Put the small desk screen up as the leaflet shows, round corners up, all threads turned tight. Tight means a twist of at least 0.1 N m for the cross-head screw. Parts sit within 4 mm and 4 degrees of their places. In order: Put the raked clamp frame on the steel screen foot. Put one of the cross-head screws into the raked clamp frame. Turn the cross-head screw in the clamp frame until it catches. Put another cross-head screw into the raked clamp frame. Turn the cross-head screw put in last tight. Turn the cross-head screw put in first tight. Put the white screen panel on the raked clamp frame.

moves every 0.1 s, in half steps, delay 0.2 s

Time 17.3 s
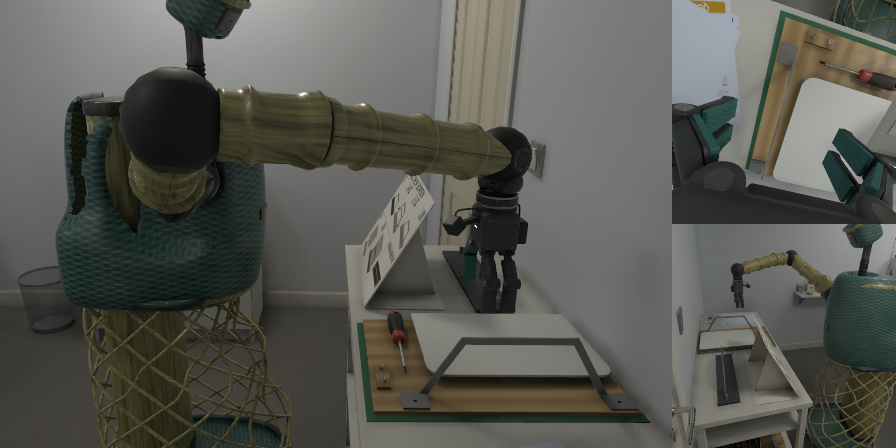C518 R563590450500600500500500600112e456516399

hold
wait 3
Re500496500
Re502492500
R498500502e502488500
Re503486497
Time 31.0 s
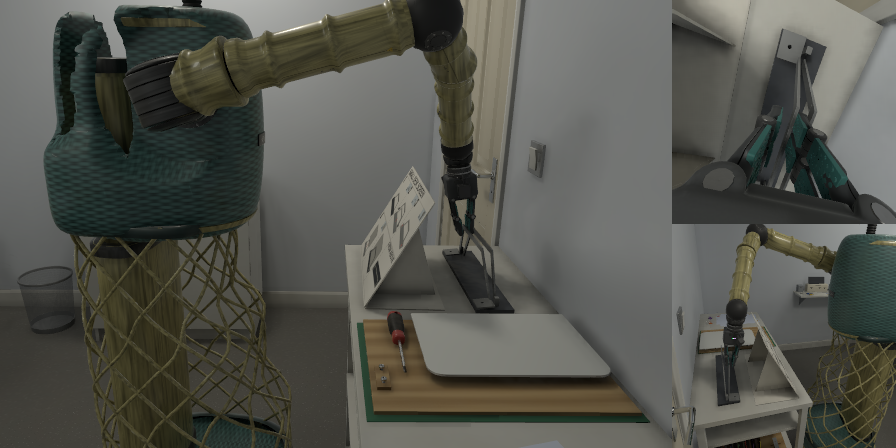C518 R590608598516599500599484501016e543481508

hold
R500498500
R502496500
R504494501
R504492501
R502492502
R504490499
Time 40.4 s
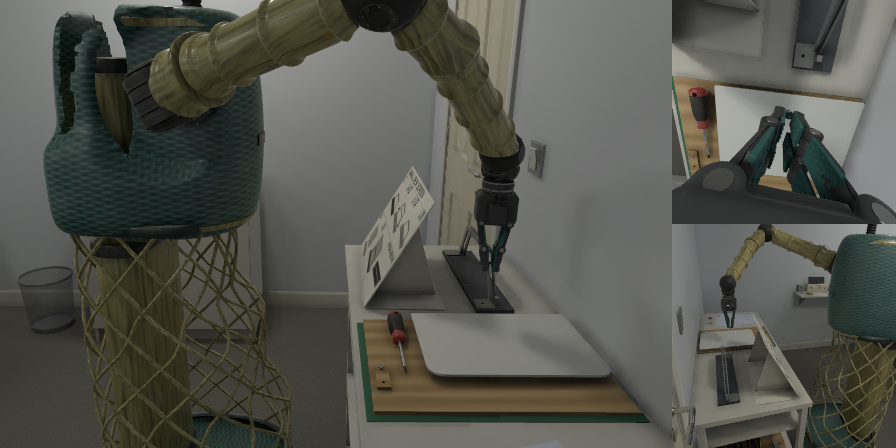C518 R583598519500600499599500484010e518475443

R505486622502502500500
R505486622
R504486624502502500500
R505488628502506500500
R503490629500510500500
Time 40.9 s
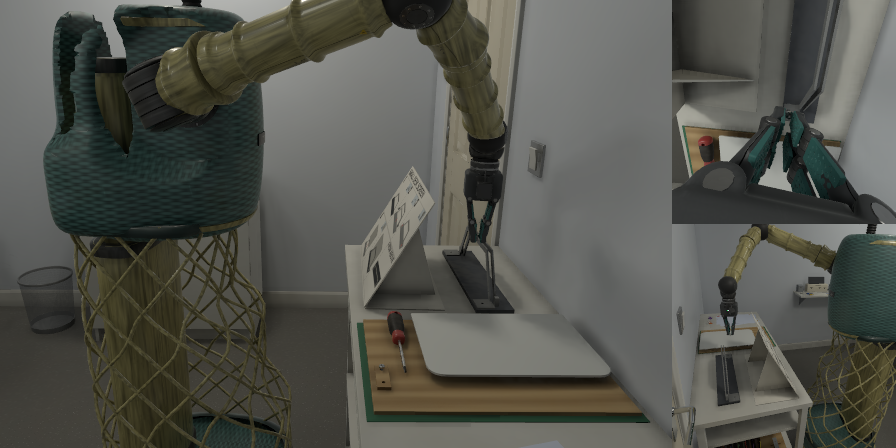C518 R585594553500600500598500482010e531473466

R500494627500516498500
R496498626502520498500
R496500624502522500500
R499500621500522500500
R499504621502522498500e515508609
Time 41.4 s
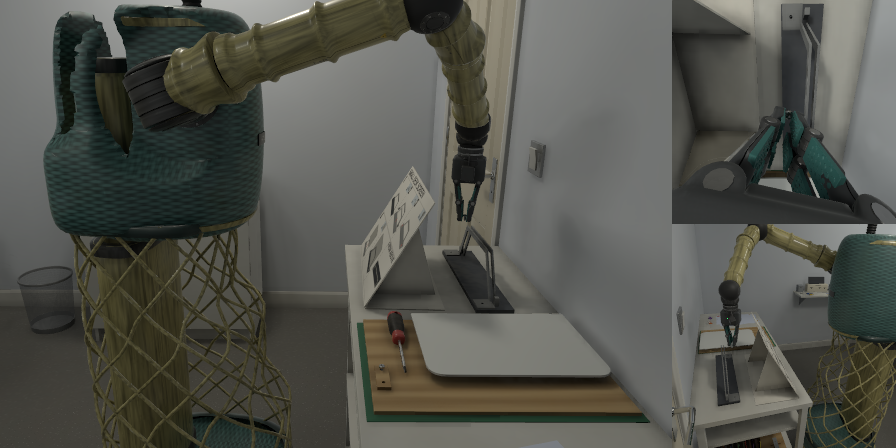C518 R585593587499600500594500467010e540475494

R497512620502520498500e510512606
R497532603502516498500e512530596
R498556582502512500500e512548581
R500578555
R501590533
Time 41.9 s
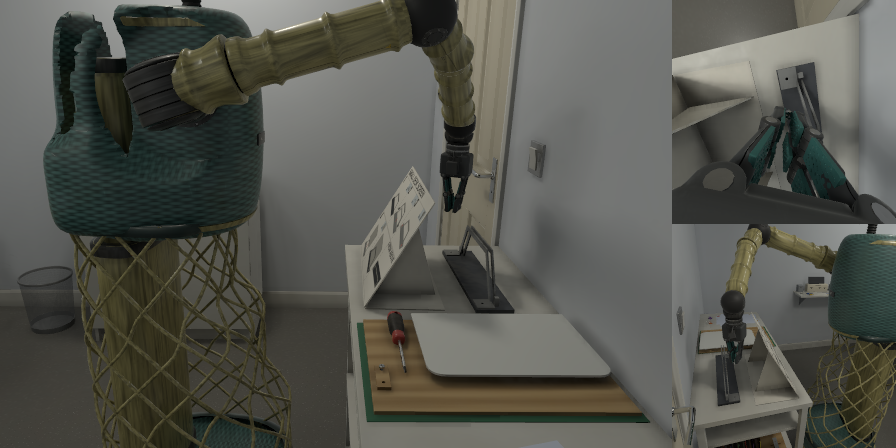C518 R585600617499600500588500452010e543482522

R502586516500500498500
R501576504
R502564498
R501552494
R501538494
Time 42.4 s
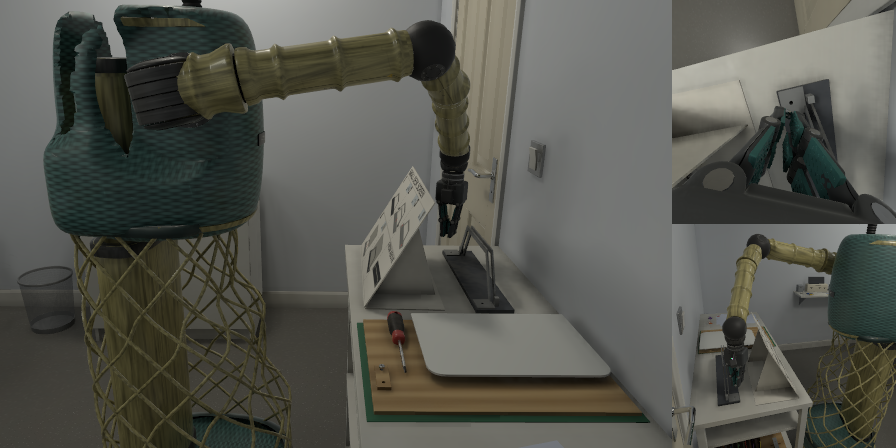C518 R585621622500600500587500451010e546497530

R499524496
R500508500
R500502500
hold
hold
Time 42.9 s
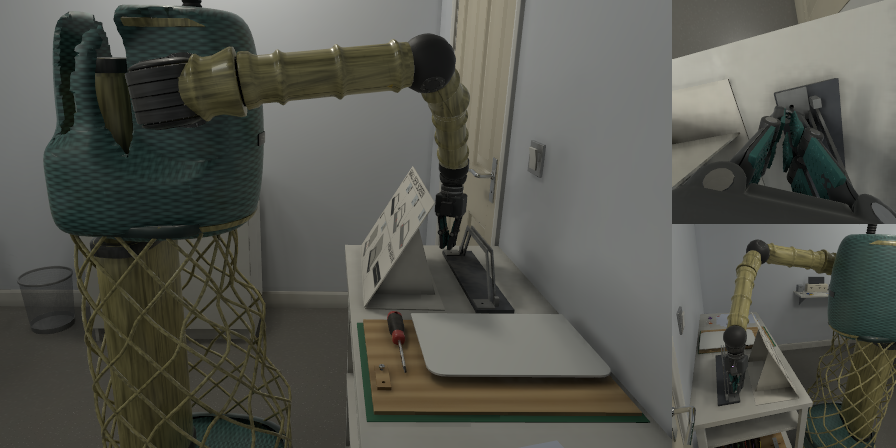C518 R585627621500600500587500451010e546501531

hold
hold
hold
hold
R500500498
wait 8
R502502502
R505506503
R505510505
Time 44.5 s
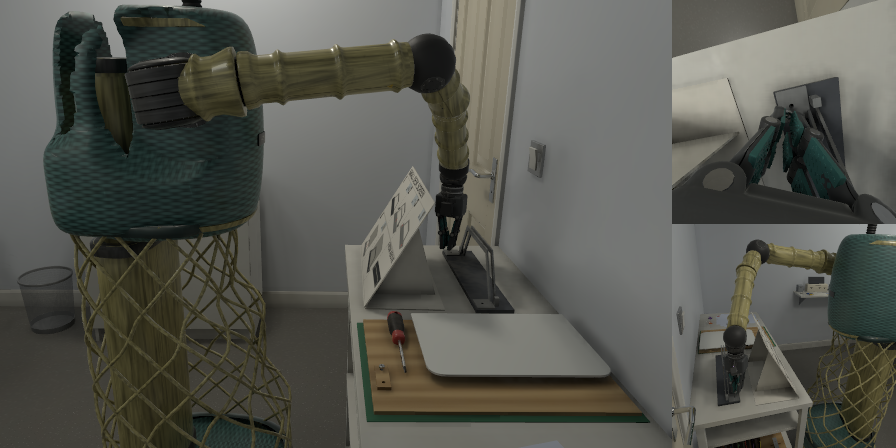C518 R585627621500600500587500451010e546501530

R503512505
R502512502
R502510500
R500508500
R500506500
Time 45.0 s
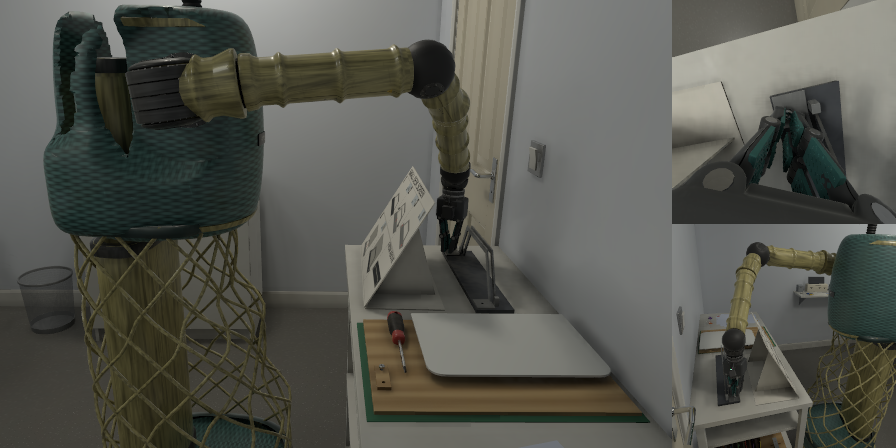C518 R586631622500600500587500451010e547504532

hold
hold
R500504500500504500500e499498504
R498506500500514500500e498494509
R495506505500548500500
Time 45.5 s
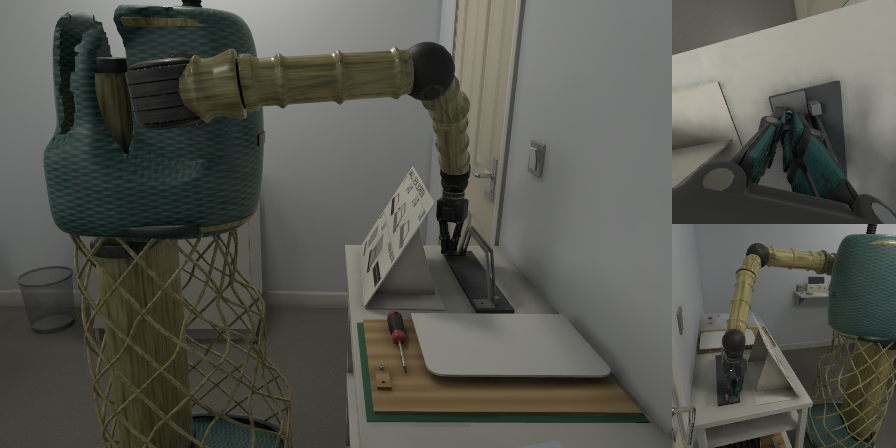C518 R586631622500600500587500450010e547504532

R491506512500584500500
R489506517500602500500
R489506517500606500500e488472546
R491506516500604500500
R496506517500604502500
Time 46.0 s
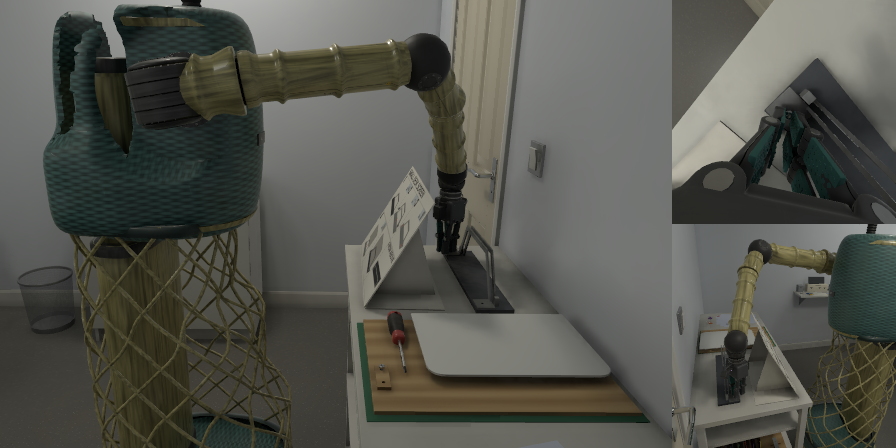C518 R584632625501600500531500405010e545498540

R499504515500606502500
R503504514500606500500e484480545
R509504512500604500500e483482549
R513504513500604500500e485492542
R513504511500600500500e493504524
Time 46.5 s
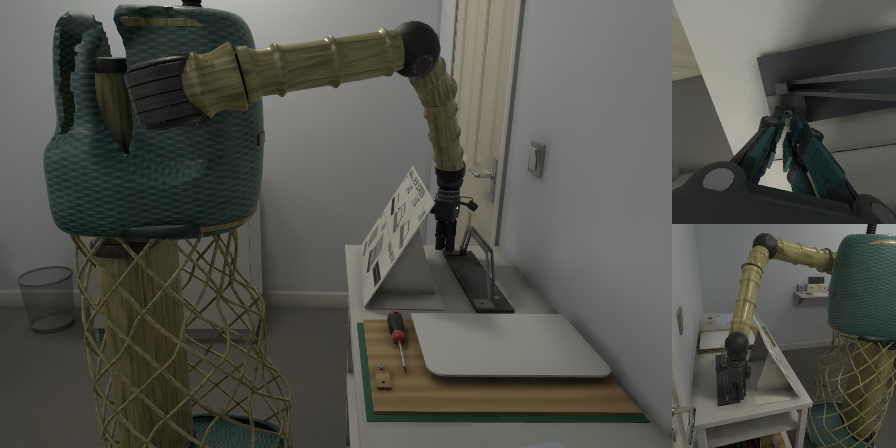C518 R585632629500600500438500421010e541493552

R512504509502596500500e501512504
R512504506502592500500e504514499
R513504501500592500500e503514497
R511504502500574500500e502510500
R504504501502538500500
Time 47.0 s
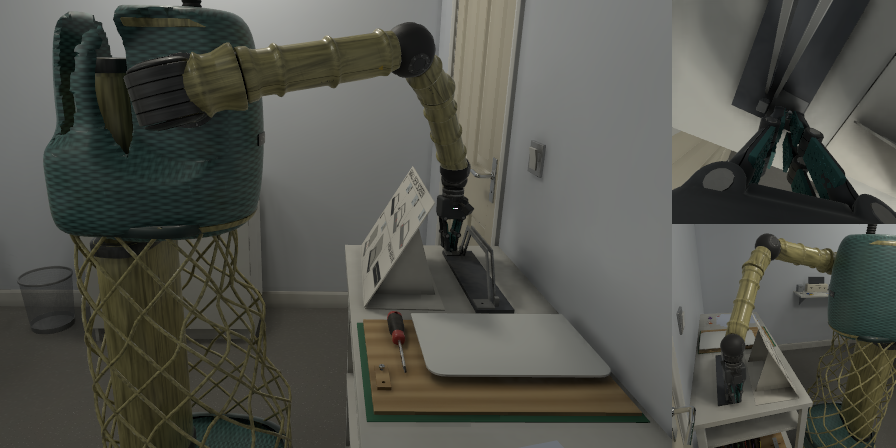C518 R589632630500600500400500500010e540495554

hold
hold
R498502500500496500510
R495500497500486500505e510512479
R491500496500448500500e520530452
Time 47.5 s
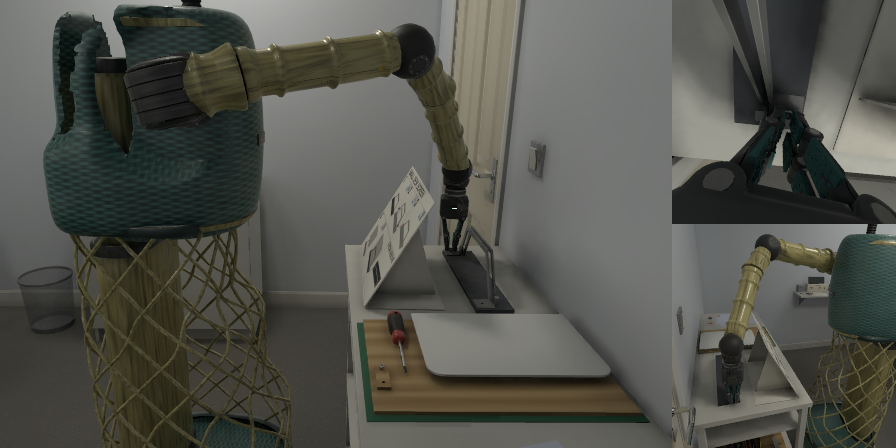C518 R589632630500600500401500515016e540495555

R487500495500410500500e532566417
R485502495500390502500e535604392
R488502491500386502500
R489502488502388500500
R490498490502392500500
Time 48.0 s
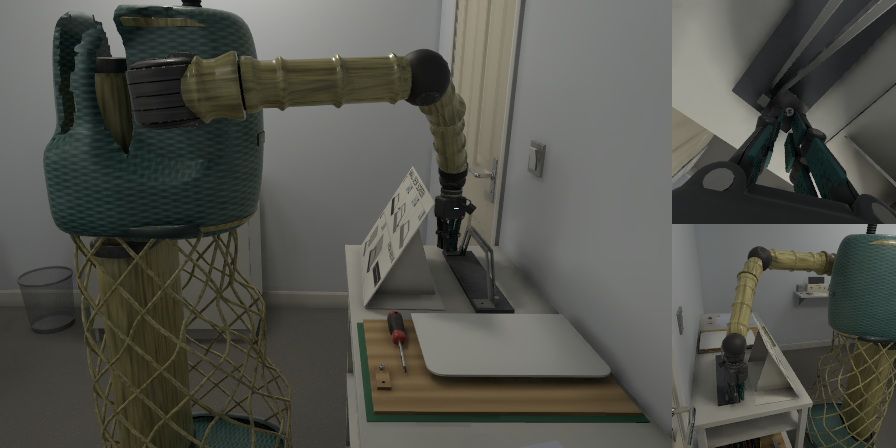C518 R586632629499600500420499440015e547511535

R491500488500394500500
R496502484500396500500
R501502485500398500500
R501500487500398500500
R501500487498400500500
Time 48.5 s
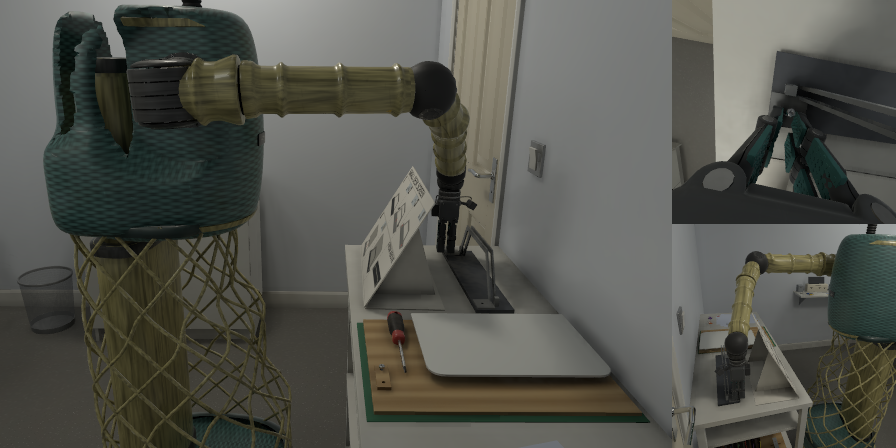C518 R585632625500600500508500400015e548515527

R506500488498402502500
R510500490500402502500e501564459
R510500491500402500500
R512502489500402500500
R510500498500418500500
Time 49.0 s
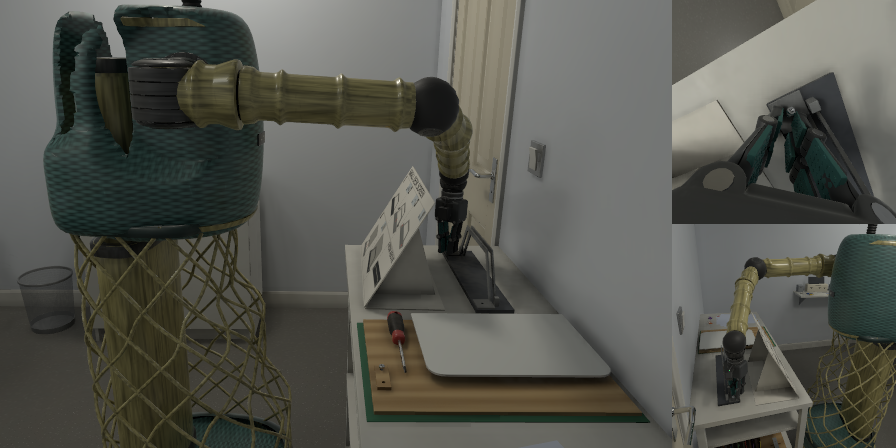C518 R587632622500600500585500448015e548524520

R504502501500456500500
hold
hold
R500498498500500500500
hold
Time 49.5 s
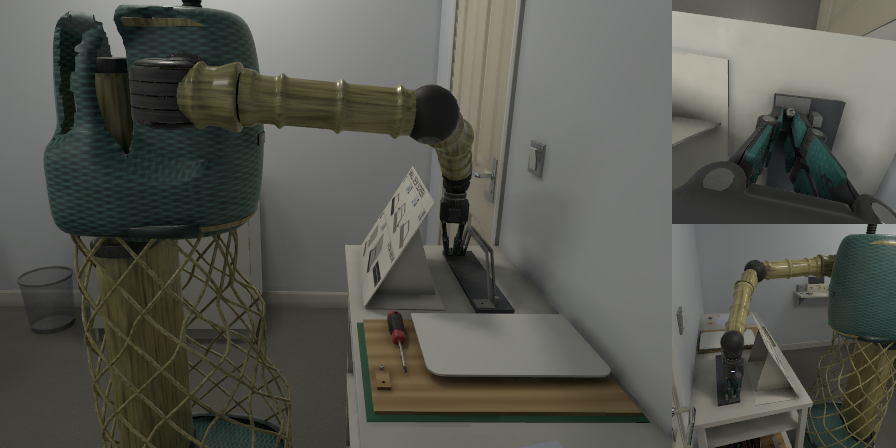C518 R588632622500600500599500483015e548525519

hold
R500500502492500502500
R501496504484500504500
R500494510472500504500
R500492510464500504500
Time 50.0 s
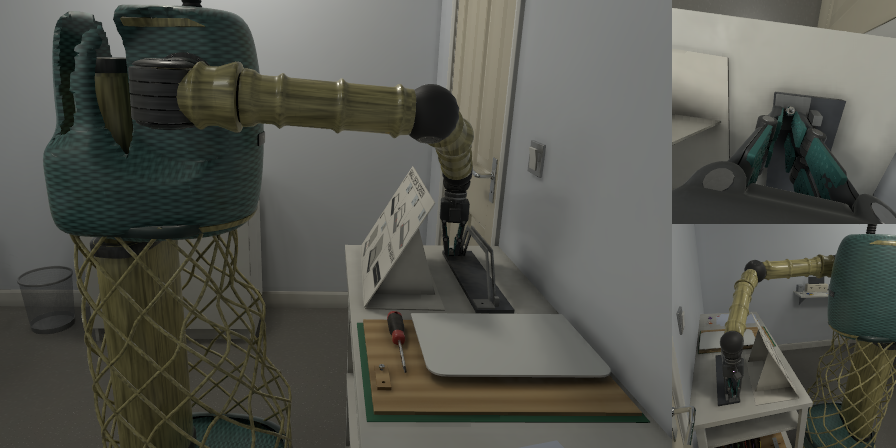C518 R588631622499600495599500484015e548525523

R501492512460500505500
R502492510463500507500
R500494508472500504500
R499498504482500502500
R498498502488500501500
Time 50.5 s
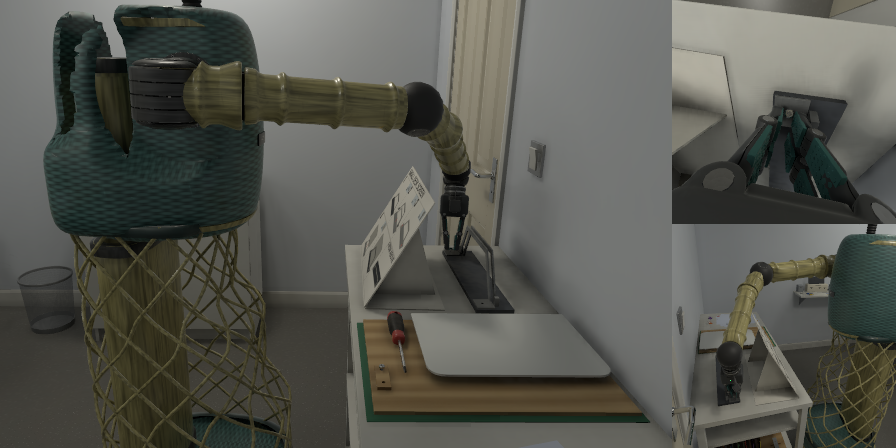C518 R589630625494593464599501484015e544525547

R498498502492500500500
hold
hold
hold
R500500500498500500500
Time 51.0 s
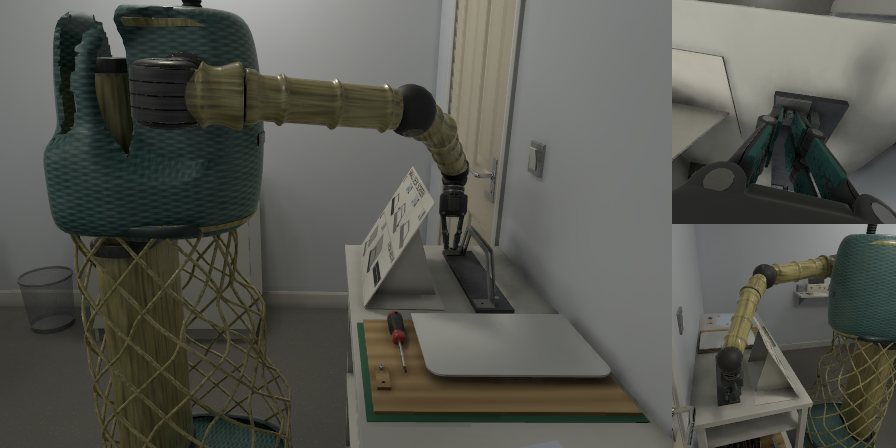C518 R588630625493591459599500484015e543526552

R500500500494500501500
R500502500490500502500
R500502500490500502500
R502500500492500500500
R500500500494500499500
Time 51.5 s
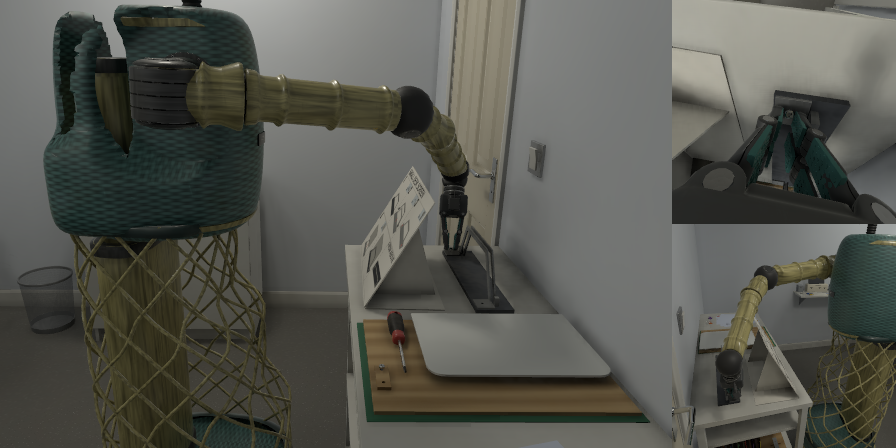C518 R589630625492588453599500484015e541528556

R500500500496500501500
hold
hold
hold
R498500500500500500485
hold
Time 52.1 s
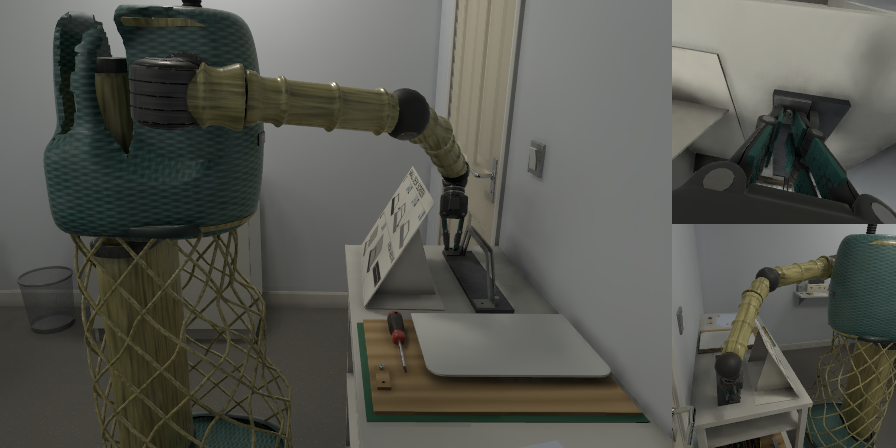C518 R589630625492587451599500484015e540529558

R500500500
hold
hold
hold
R500500498504504499500
R499500496510508498500
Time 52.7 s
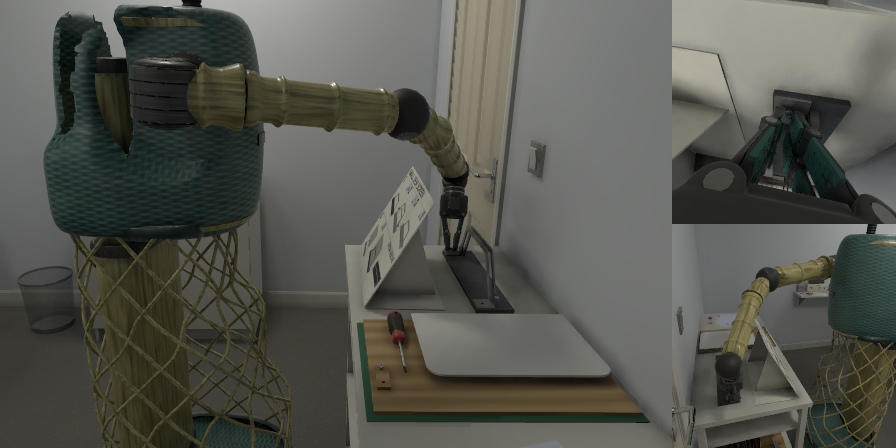C518 R589630625491587451599500484010e540529558

R499500494516514496500
R497500495521518495500
R496500493525522492500
R496502493525522492500
R497500495525522492500
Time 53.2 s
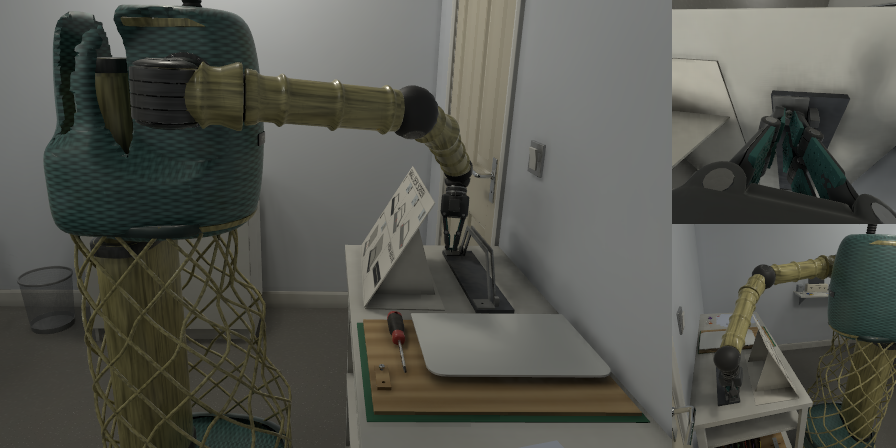C518 R588630624490594466595499470010e544526546

R497500495525522492500
R497502495524522490500
R495502495524522488500
R495502495524522486500
R493502495524522486500
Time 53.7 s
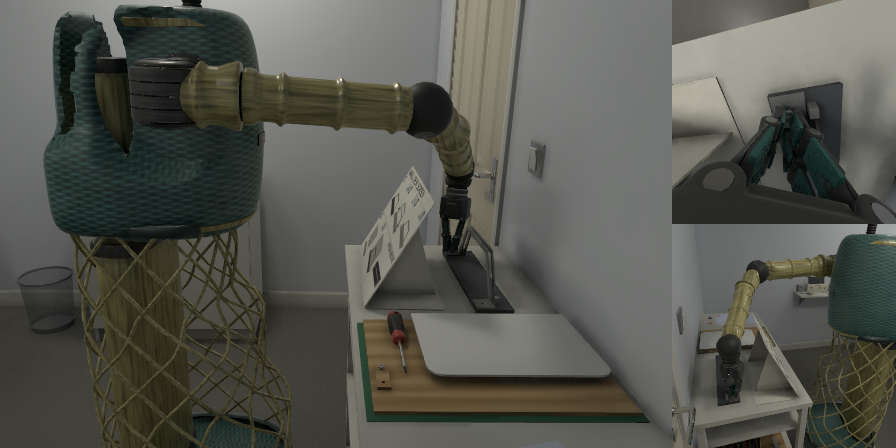C518 R587631622495599490587499451010e547524527

R493504497524522486500
R495502497520520487500
R496502499514514491500
R496500501509508494500
R500500500505506495500
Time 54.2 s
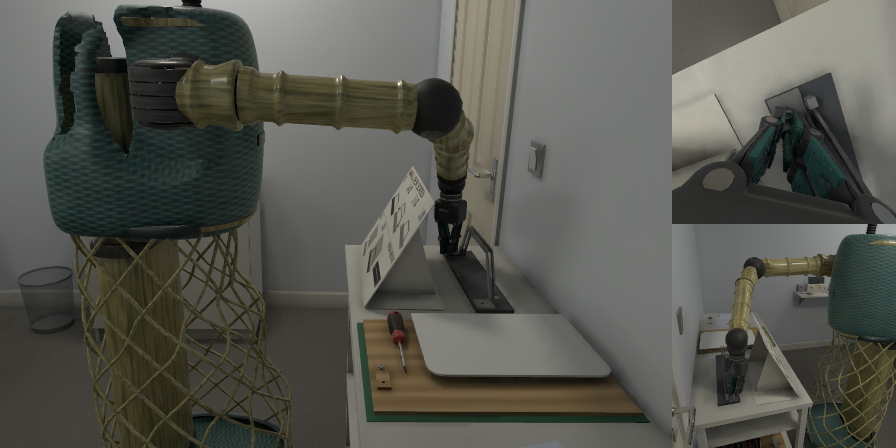C518 R586631622507599508577500436010e548522514

R500500498
hold
hold
hold
R498498500500504500500
R498496502500510500500
